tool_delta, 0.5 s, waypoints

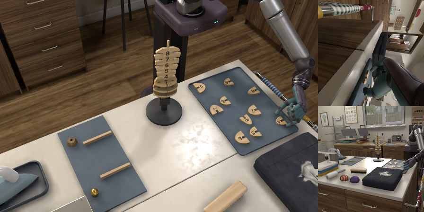R 511 1046 853, -72 59 -37, 46 0 -89, 34, tips 15 13 125, 15 80 126, 6 44 74, -10 40 66, -22 39 60. Base. Camera 1950, 1 75 66, 100 -1 0

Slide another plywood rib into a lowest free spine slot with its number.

R511500508499500499498t500503500i500498500m500500499r501500499l500500500 B500500500
